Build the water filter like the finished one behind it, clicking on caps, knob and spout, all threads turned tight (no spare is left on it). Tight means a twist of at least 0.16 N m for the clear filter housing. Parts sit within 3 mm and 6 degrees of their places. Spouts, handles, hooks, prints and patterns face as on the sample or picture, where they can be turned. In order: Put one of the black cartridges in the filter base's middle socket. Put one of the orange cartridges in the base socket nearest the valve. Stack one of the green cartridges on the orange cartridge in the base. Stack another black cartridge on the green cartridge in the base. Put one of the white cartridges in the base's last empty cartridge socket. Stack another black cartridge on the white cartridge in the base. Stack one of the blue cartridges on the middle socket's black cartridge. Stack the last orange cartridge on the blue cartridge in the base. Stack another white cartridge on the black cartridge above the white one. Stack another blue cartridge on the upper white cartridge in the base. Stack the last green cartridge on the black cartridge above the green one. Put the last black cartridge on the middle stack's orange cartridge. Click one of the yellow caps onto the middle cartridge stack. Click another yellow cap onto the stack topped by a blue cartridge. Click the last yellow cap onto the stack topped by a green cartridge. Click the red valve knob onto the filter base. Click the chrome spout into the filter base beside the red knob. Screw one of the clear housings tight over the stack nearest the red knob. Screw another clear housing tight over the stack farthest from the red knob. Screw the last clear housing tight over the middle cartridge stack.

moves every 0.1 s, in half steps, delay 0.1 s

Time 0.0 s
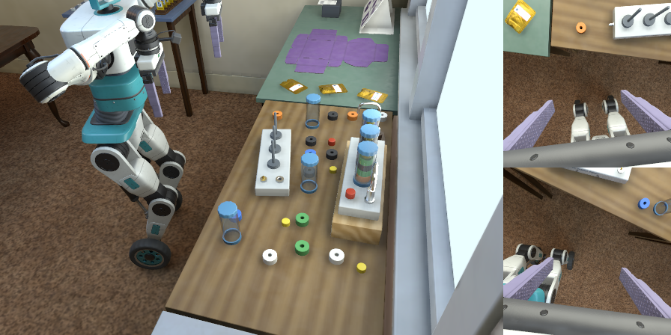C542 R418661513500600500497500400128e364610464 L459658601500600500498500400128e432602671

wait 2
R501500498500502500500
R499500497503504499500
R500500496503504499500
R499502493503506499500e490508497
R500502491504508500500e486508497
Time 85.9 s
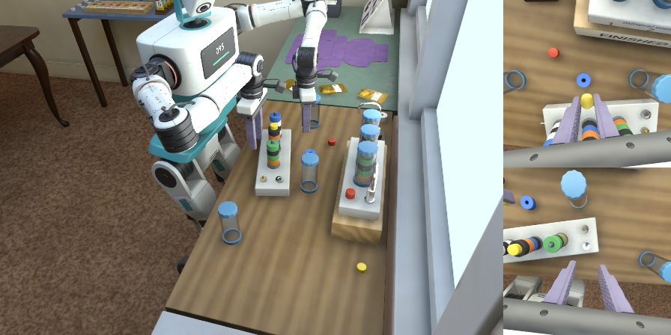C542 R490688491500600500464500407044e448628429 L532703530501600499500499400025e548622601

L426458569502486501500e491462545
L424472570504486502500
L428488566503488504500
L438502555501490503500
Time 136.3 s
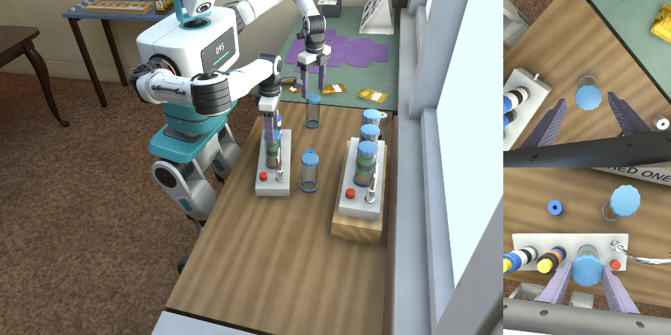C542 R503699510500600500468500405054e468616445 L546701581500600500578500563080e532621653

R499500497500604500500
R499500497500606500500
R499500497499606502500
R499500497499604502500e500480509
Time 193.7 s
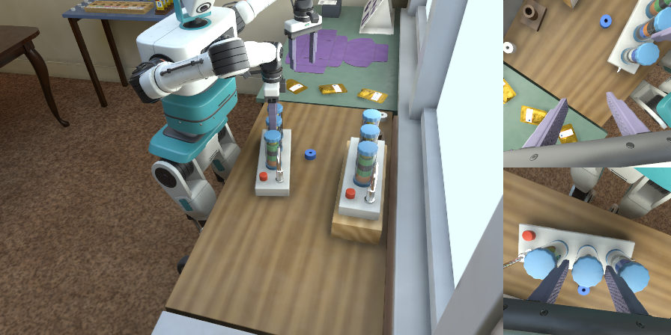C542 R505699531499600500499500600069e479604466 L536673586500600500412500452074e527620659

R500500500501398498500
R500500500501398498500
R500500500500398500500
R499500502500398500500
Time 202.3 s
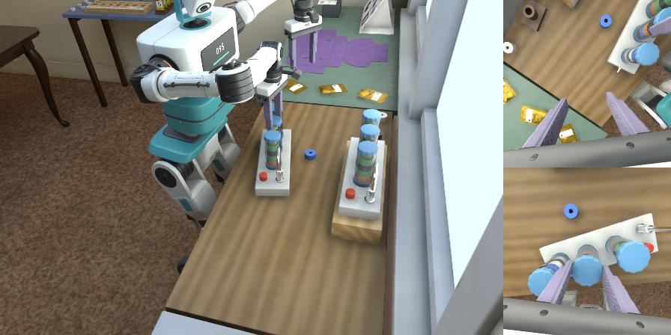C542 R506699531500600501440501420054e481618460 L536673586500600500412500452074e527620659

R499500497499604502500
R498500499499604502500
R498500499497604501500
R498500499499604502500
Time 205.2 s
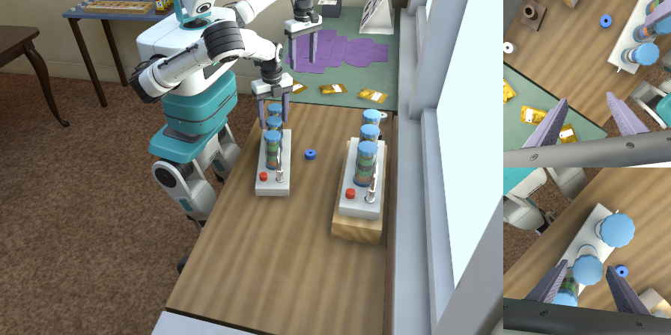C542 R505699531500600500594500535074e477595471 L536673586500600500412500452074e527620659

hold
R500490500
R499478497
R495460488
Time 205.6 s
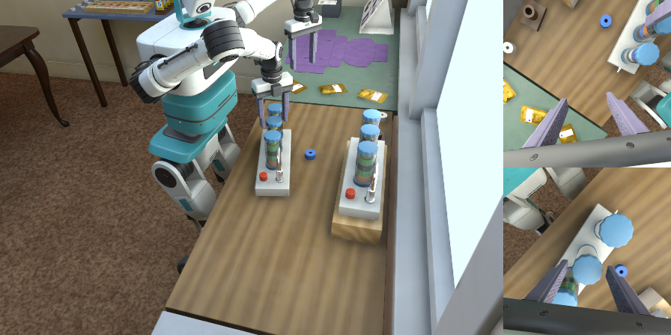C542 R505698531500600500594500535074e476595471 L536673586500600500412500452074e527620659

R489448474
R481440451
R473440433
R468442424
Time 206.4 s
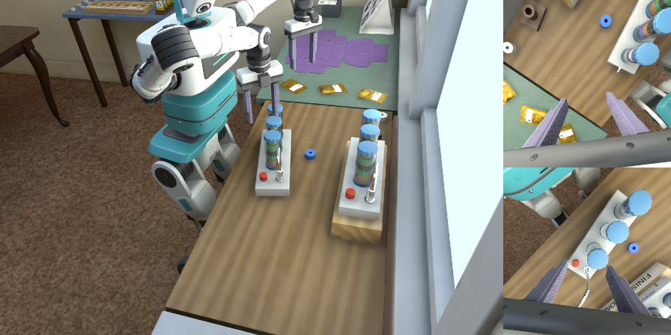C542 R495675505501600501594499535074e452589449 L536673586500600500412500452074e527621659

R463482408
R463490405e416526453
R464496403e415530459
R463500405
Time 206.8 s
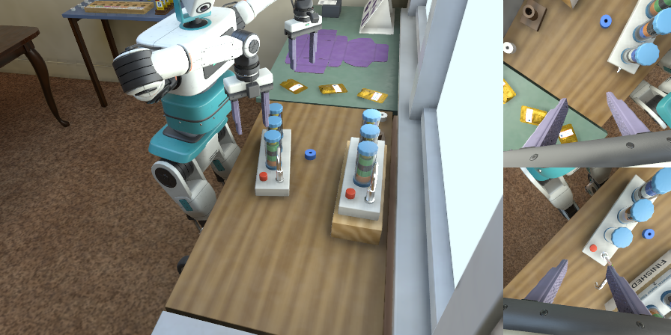C542 R487671484500600501594499535074e433594436 L536673586500600500412500452074e527620659

R463500405
R463502405
R464504406
R469504418
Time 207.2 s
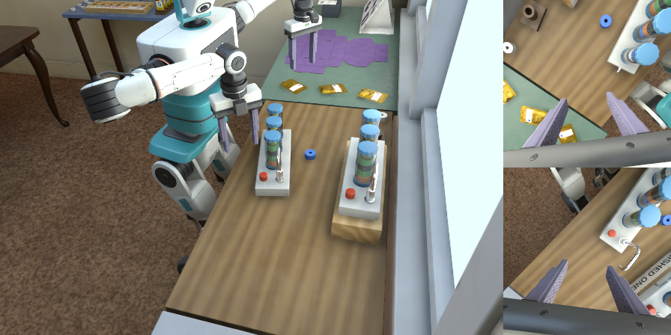C542 R479671464500600501594499535074e414605428 L536673586500600500412500452074e527620659

R475506432
R484508453
R490510472
hold
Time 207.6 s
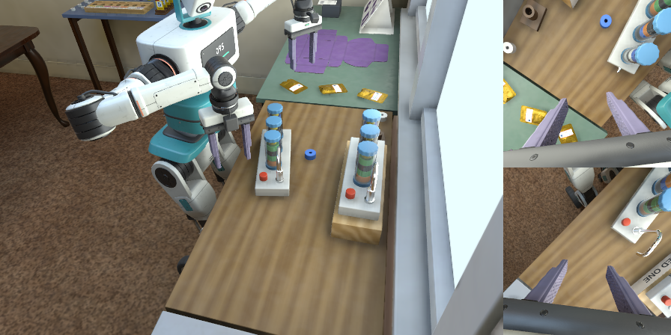C542 R474673451500600501594500535074e404614426 L536673586500600500412500452074e527620659

R499502497
hold
hold
hold
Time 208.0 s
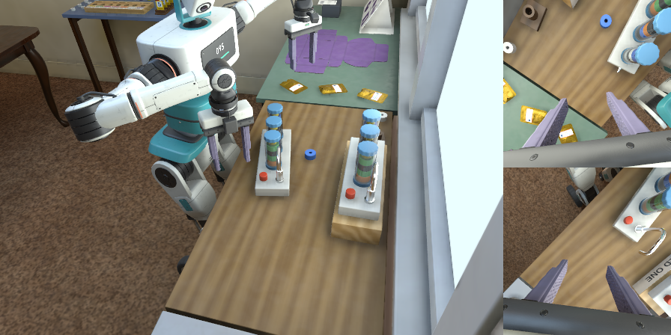C542 R474673450500600500594500535074e403615426 L536673586500600500412500452074e527620659

hold
hold
hold
hold
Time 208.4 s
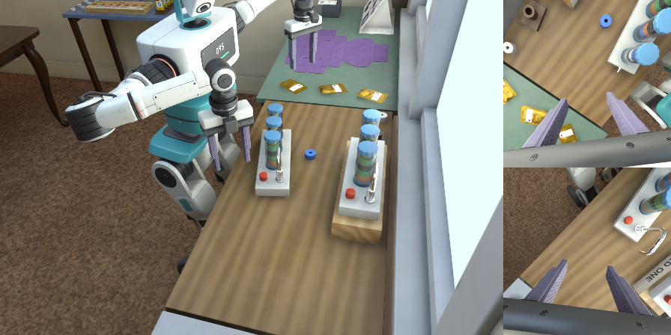C542 R474673450500600500594500535074e403615426 L536673586500600500412500452074e527620659

hold
hold
hold
hold
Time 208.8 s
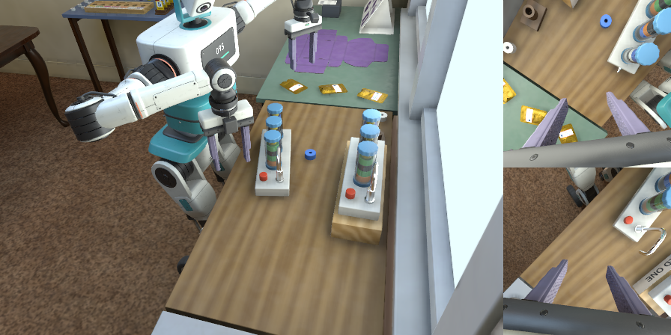C542 R474673450500600500594500535074e403615426 L536673586500600500412500452074e527620659

done
